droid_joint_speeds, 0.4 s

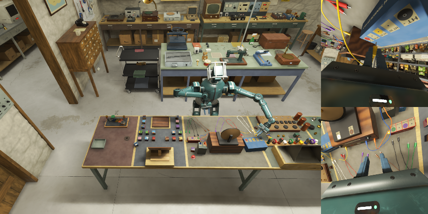R joints 118 51 -93 127 -86 78 81, 410 -130 1117, 42 19 -89, 0 -98 -21, 31. L joints 90 60 -110 53 -26 64 92, 581 415 950, 37 -66 -65, 87 50 -1, 11. Torso joints 394. Base. Camera 1689 -625 2500, -71 -1 -71, 0 100 -2

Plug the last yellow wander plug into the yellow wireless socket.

[0.03, 0.08, 0.04, -0.02, 0.09, 0.07, -0.11, 0.71, -0.10, -0.06, 0.02, -0.04, 0.04, -0.06, -0.03, 1.00, 0.000, 0.000, 0.000, 0.000]
